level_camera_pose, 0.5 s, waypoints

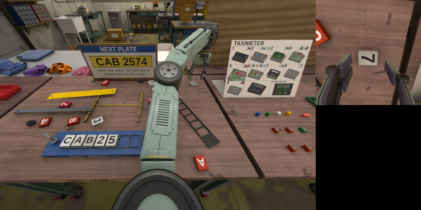R 242 361 614, 0 100 0, 100 0 8, 64. Base. Head 0 45. Camera 421, 0 71 71, 100 0 0
R560590403500600500600500508064 B500500500 E500500

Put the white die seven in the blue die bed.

R560597404500600500600500508064
